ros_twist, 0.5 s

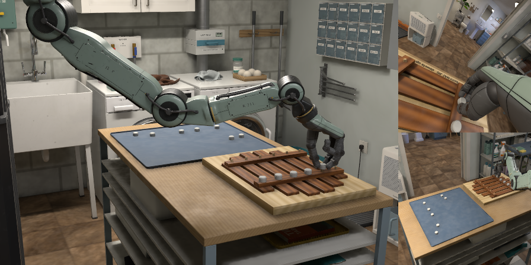R 825 -232 76, 0 0 -100, 99 -10 0, 13, tips 20 39 149, 31 72 150, 8 71 150, -13 52 68. Base. Camera 27 -1492 568, 30 92 -27, 95 -31 0

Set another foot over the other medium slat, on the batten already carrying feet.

twist: {linear: {x: -0.001, y: 0.001, z: -0.017}, angular: {x: 0.00, y: 0.00, z: 0.00}}
gripper: {position: 0.000}
thumb: {thumb_x: 0.000, thumb_y: 0.000, thumb_z: 0.000}
index: {index_x: 0.000, index_y: 0.000, index_z: 0.000}
middle: {middle_x: 0.000, middle_y: 0.000, middle_z: 0.000}
ring: {ring_x: 0.000, ring_y: 0.000, ring_z: 0.000}
cmd_vel: {linear: {x: 0.000, y: 0.000}, angular: {z: 0.000}}
